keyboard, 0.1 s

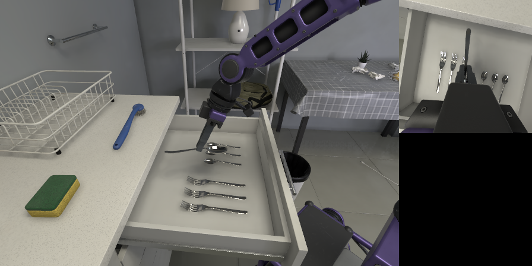R -8 379 484, -37 93 -1, 1 1 100, 5. Camera 534, -1 57 82, 100 3 0

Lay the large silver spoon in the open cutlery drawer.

> d1 f15 w12 k1 e2 x5
